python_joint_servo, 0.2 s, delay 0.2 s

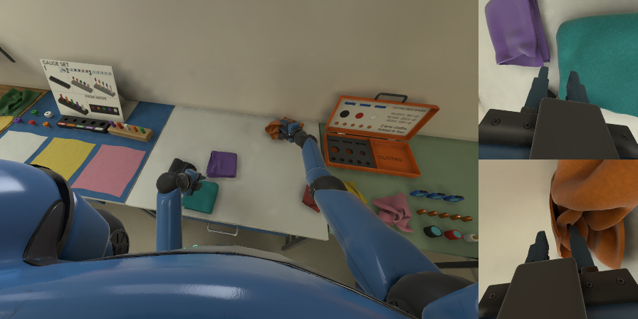R joints -1 40 31 76 -28 3, 806 -103 869, 79 47 -40, -34 -20 -92, 33. L joints 15 -20 129 16 -84 -121, 401 239 875, 47 -16 -87, -82 27 -50, 29. Torso joints 687. Base. Head 10 58. Camera 98 12 1598, 52 9 -85, 17 -98 0
right.servo_j([-0.015, 0.698, 0.540, 1.328, -0.490, 0.053])
right.gripper.move(0.033)
left.servo_j([0.267, -0.349, 2.260, 0.285, -1.467, -2.120])
left.gripper.move(0.029)
torso.move(0.687)
base.move(0.000, 0.000, 0.000)
head.move(0.174, 1.013)

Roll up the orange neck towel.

right.servo_j([-0.024, 0.717, 0.523, 1.258, -0.472, 0.123])
head.move(0.176, 1.013)
